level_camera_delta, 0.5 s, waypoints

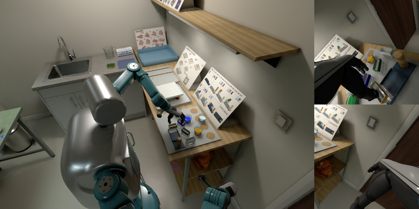R 244 805 285, -8 96 26, 96 0 29, 71, tips 15 -12 123, 16 105 124, 6 43 74. L 75 809 727, 0 100 3, -100 0 -1, 63, tips 15 -8 125, 21 -86 125, 4 -86 125. Base. Camera 1832, -4 66 75, 100 6 0

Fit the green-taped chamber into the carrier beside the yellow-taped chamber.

R500500500500500500499t500500500i500499500m500500500 L543504473498565501499t500500500i500500500m500501500 B500500500
